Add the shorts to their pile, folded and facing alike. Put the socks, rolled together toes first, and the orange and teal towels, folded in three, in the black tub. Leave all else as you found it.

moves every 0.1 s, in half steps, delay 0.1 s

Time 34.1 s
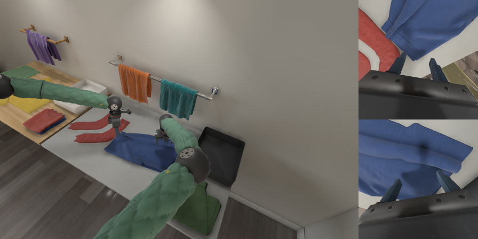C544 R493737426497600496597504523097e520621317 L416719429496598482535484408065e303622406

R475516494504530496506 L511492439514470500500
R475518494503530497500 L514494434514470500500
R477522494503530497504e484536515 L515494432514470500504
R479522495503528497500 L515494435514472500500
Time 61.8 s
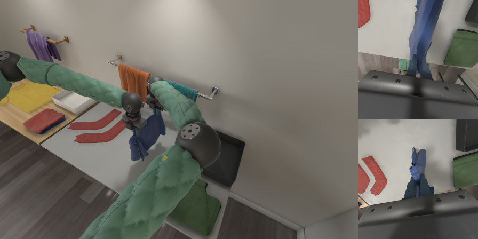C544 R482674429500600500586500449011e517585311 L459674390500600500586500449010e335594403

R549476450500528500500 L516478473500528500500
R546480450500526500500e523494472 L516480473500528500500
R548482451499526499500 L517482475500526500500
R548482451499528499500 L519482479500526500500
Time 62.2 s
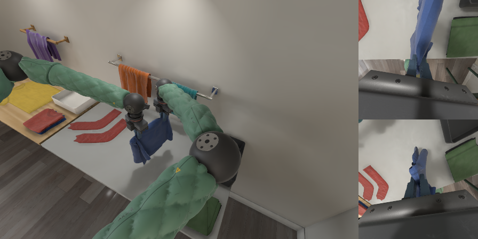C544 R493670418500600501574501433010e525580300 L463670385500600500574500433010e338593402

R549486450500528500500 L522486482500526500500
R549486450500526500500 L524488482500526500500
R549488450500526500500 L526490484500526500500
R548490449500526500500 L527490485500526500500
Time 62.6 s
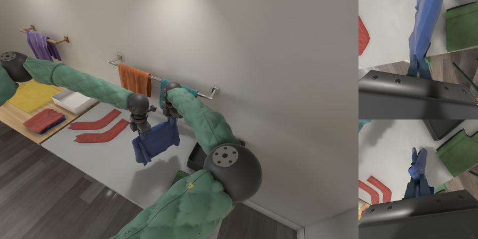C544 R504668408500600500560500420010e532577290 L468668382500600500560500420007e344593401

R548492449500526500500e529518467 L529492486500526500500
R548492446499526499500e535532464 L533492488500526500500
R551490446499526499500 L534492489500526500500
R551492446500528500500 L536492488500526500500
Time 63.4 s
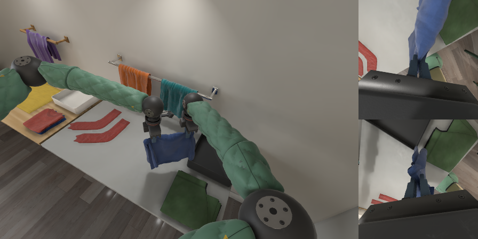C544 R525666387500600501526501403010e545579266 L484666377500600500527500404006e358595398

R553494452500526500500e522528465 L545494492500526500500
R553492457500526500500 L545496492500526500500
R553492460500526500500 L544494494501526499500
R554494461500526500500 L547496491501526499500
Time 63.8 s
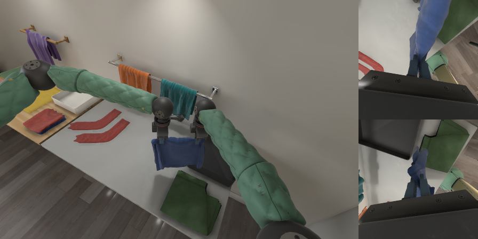C544 R537666378500600500507500400010e551583254 L494666376499600500508500400006e367596395

R556498463500526500500e516532479 L548498495500526500500
R557500467499524499500e517542483 L552502497500526500500
R557506470499524499500 L555506500500524500500
R559512469500524500500 L559512504501524499500
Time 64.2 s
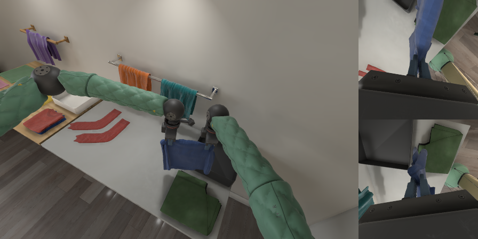C544 R550666371500600500489500401010e555588246 L505666375499600500489500401006e378599391

R557516470501524499500 L561516505501524499500
R557518470501524499500 L563520508501524499500
R554520473499524499500 L566522511500522500500
R550520474499522499500 L562522513500520500500
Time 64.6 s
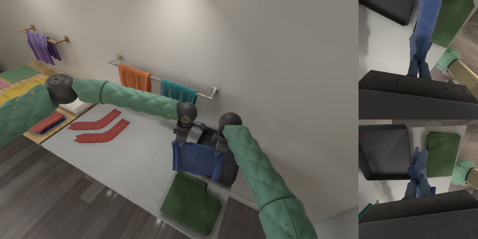C544 R562671365500600501472501404010e557592239 L519671377500600500473500404006e390604385

R544518480500518500500 L555520511501518499500
R531512484500514500500e501514510 L541514508501514499500
R520506489501510499500e500508517 L527506505501510499500
R509500495 L511500503
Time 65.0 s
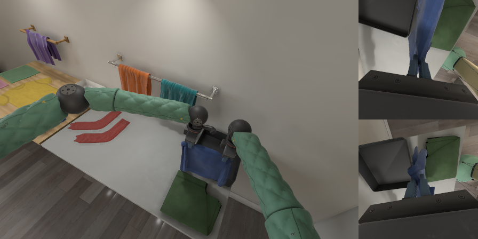C544 R571675361500600500461500408010e558595236 L530675379499600500462500408006e401609378

R500496497 L499496501
hold
hold
hold
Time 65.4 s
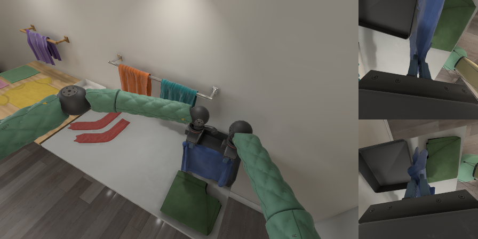C544 R572676361500600501459501409010e558595235 L531676379500600500460500408006e403610377

hold
L497496500
R496494499 L496496501
hold
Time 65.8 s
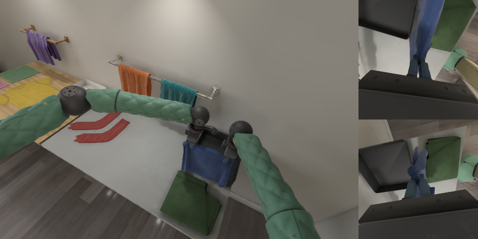C544 R572676361500600501459501409010e558595235 L532676379500600500461500408006e403610377

hold
R496494499
hold
hold
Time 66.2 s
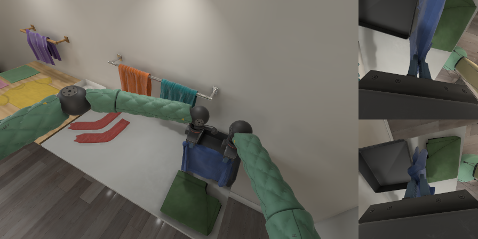C544 R572676361500600501459501409010e558595235 L531676380500600500461500408006e403610377

hold
hold
hold
hold
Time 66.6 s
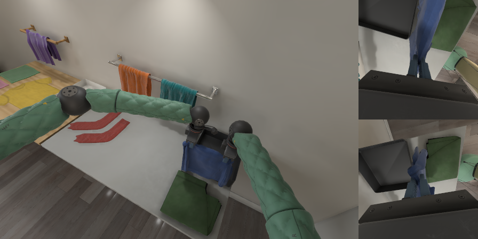C544 R572676361500600501459501409010e558595235 L531676380500600500461500408006e403610377

L496496499500502500500
hold
R497500497 L496500499
R497508497 L497508497501500499500
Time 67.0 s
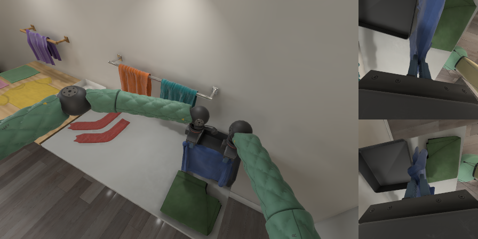C544 R572676361500600501459501409010e558595235 L531676380500600500460500408006e403610377

R497520497501500499500 L496520496504500499500
R497528494504500499500 L494528494506502497500
R496534490507500496500e510548502 L492534489506502497500
R493538487509500495500 L490536484507500496500
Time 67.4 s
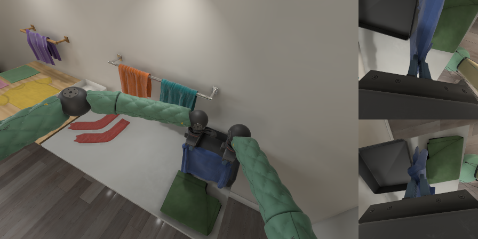C544 R572680360501600502460502409010e559597235 L531680379501600503460503409006e403612377

R491536479510500496500 L488534476510500496500
R486530471513498496500 L485532470511500495500
R484528463511500495500 L482530464513500493500
R481528460511500495500 L481528463513500493500
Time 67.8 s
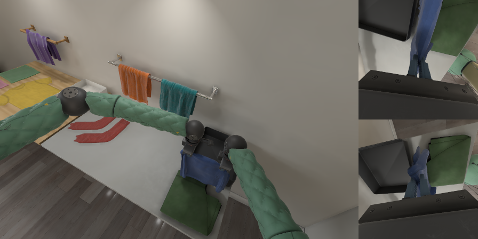C544 R571688357504600509460510409010e561604227 L530688375504600509460510409006e401613379

R481524463511500495500 L481524463511502495500
R482526461514500495500 L482526464513500496500
R484526463514500495500 L482524464514500495500
R484526463513500493500 L481524463514500495500
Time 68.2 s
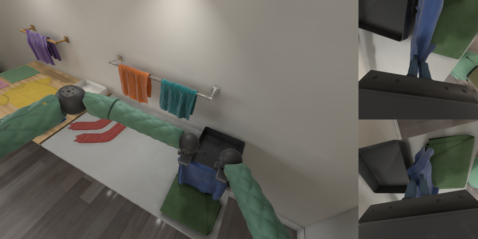C544 R567695348508598519461521410010e562609216 L526695366508598519460521411006e399612380

R482522464513500493500 L482524464513500493500
R482522464513500493500 L482526464513500493500
R482526464514500495500 L482526464514500495500e519502485
R482528464513500496500e498534460 L482526464513500496500
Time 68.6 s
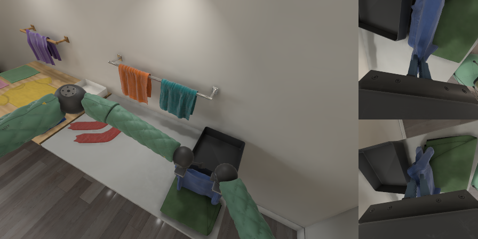C544 R564701341513595528462531413010e562614204 L523701359513595528462531413006e399611380

R484528463511500495500e496534462 L482528464511500495500
R485528464511500495500 L484528466511500495500
R482526467511500495500 L482528467511500495500
R482528467511500495500 L482526467511500495500
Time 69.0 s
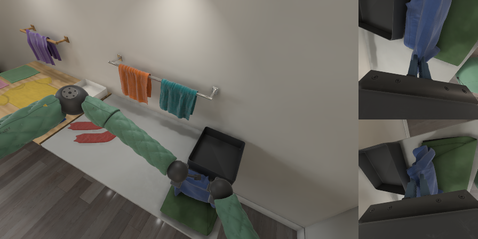C544 R561708334516592536463540416010e561620194 L520708352516592536463540416006e402610378

R484530466511500495500 L481532469511500495500
R484530466511500495500 L482530467513500496500
R485530467511500495500 L484530469513500496500
R485532467511500495500 L484532466511500495500
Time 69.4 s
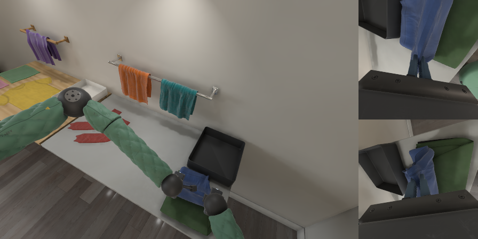C544 R558714327519588544465548420010e559625185 L517715345520588544464548420006e405611376

R485530467511500495500 L484530469511500495500
R484530469511500495500 L482532467510500496500
R484530469511500495500 L485530470510500496500e523534483
R485532467510500496500 L484534469510500496500e520562489
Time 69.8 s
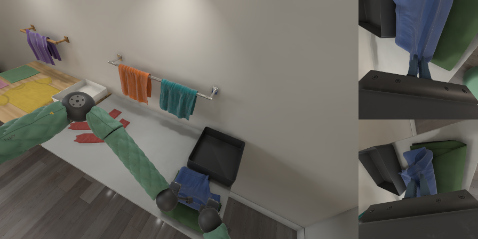C544 R556722321522583551467555424010e557628177 L515722339523584550466555424006e409613372

R485532467510500496500e493506481 L484534469510500496500e519564490
R484532469509500495500e493514484 L482532470510500496500e517564489
R484534469509500495500e497516494 L484532471510500496500e510572490
R489524474510500496500e495506491 L486524474510500496500e509562489
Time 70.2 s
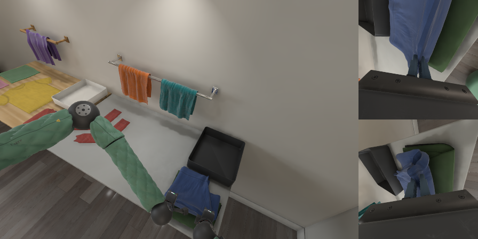C544 R553729314525579556468561428010e555630171 L512729332525579556468561428006e411623371

R492520480e496506496 L489522480507500496500
R492514483504500499500e499508499 L490516484506500497500
R495506491503500497500 L493506493
R496500496
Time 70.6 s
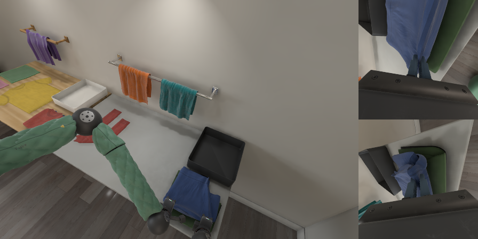C544 R551734310526576560469565430010e553631168 L510734329527576560469565431006e412631370

L497496500
hold
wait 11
R497498497 L494498497
R496502493 L494502494
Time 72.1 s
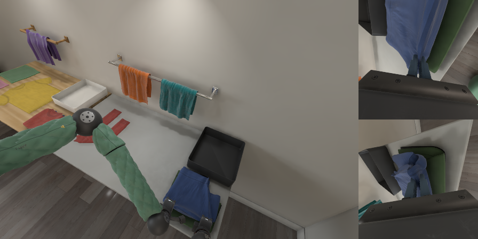C544 R551734310526576560470565431010e553631168 L510734328527576560469565431006e413631370

R493504490497500500500 L493506490499500501500
R492508486496500501500 L492508486
R490510484 L489508483496498501500
R490512481496500501500 L488510481
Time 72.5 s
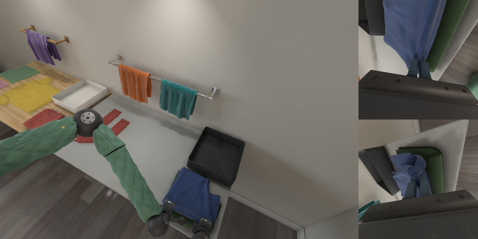C544 R551735309526577559470564430010e553631167 L510735327526576559469564430006e413632369

R489510483 L489510483496500501500
R490508484496502501500 L490510484
R495506489 L492506489499500501500
R496504493 L495502491
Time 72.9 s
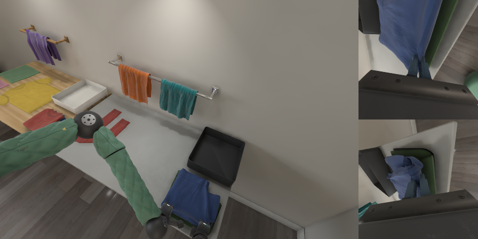C544 R549738305525578557469562428010e553631166 L508738323525578557468562428006e413635369

R496500496 L496500496
hold
hold
hold
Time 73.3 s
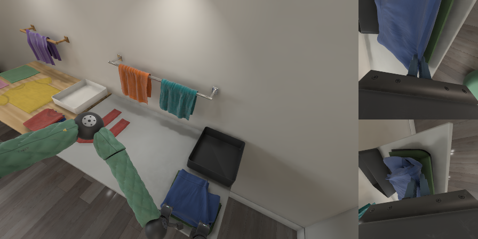C544 R549739304525579556468562428010e553631166 L508739322525578557468562428006e414636369

R497494497500498500510 L496494499500498500508
R496492496500498500520 L496492496499498499522
R496492496 L496490496
R496492496 L496490496
hold
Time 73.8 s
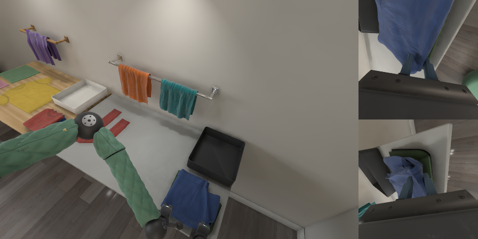C544 R548738304525579556469561428030e552631165 L507738322525579556469562428028e413635369

R496494499 L497496497499500501500
hold
L497496500500500500500
hold
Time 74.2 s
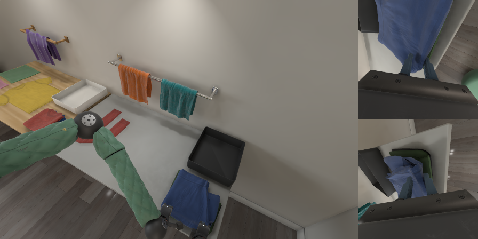C544 R548738304525579556469562428030e552631164 L507738322524579556469561427028e413635369

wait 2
R495492491499500501500 L495494491499500501500
R489488483496500504500 L490488481496500501500
R485482473491500505500 L486482471491500503500
R484474469489500505500 L484476469490500504503
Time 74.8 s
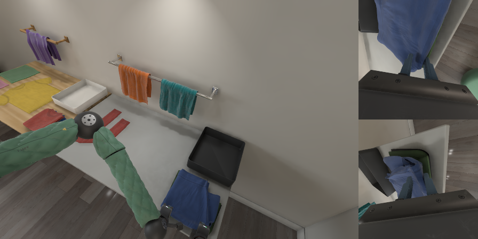C544 R547737302524580555468560427030e551631163 L506737320524580555468560426028e413635369

R485466473484500507500 L485468473487500507500
R488462479481500507504 L488460479483500508503
R490456487479500509500 L490456487477500511500
R492454491476500509507 L492454491474500511503
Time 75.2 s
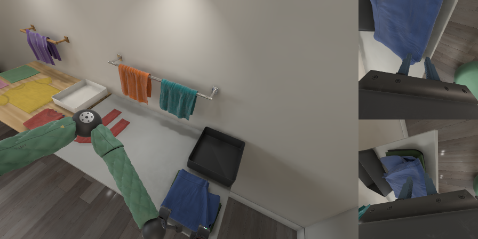C544 R545731297520586547465551421030e549630157 L504731314520586547466552421034e411633371

R492450497474500511500 L492450494474500511500
R492444497474500511500 L492446497476500509500
R492446497477500511500 L493448496479500509500
R493450498480500508503 L493452498480500508503
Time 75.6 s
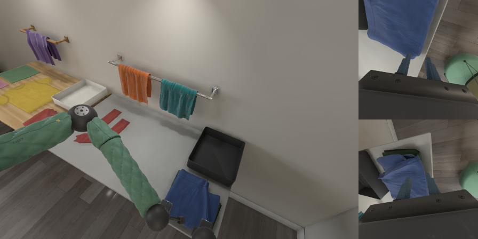C544 R544721296513594531462533414037e550630159 L503721313513594531463534414037e405632377

R494462500486500505500 L493462498484500507500
R494472500490500504500 L496472501490500504500
R496482499494500503500 L496482499
L497492497499500501500
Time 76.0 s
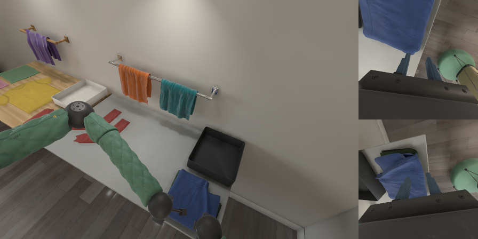C544 R543714295508598520461522411040e551629162 L502714313509598520461522411040e401631380

hold
L497498500
hold
hold
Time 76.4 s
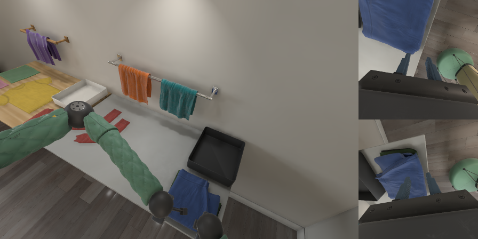C544 R543713295508598519461521410040e551629163 L502713313508598519461521410040e401631380

R496498501
hold
hold
hold
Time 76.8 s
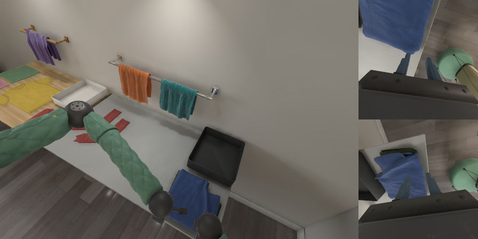C544 R543713296508598519461521410040e551629163 L502713313508598519461521410040e401631380

B500503500
B501512500
B503525500
L490496504 B504537499
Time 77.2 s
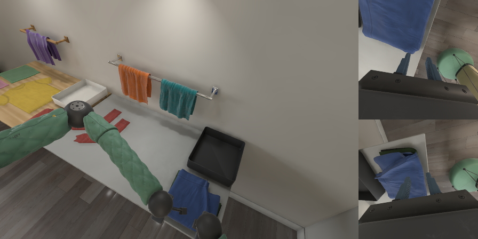C544 R542714296507598519461521410040e550629164 L501713314508598520461521410040e399631381

B505549499
B507559498
B508565498
B507566500
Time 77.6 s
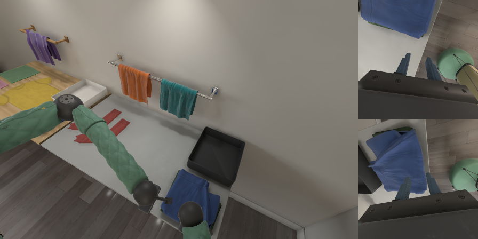C544 R525713306508598519461521410040e534629174 L484713324508598519461521410040e382631392

B506566501
B505561501
B505555501
B504545501
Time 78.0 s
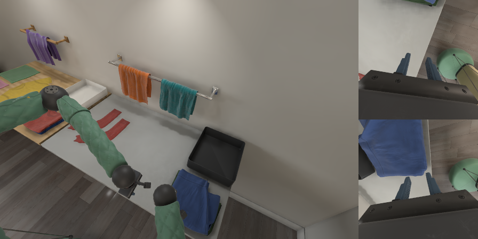C544 R505713319508598519461520410040e511629188 L464713337508598519461521410040e361631405

B503534500
B502521500
hold
hold
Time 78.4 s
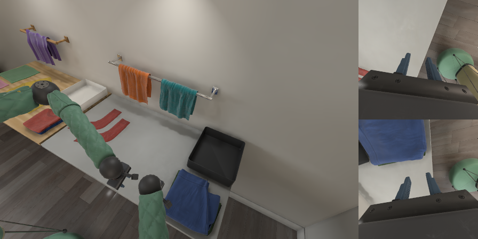C544 R490713328508598519460521410040e498629195 L449713346508598519461521410040e349631412

hold
hold
hold
hold
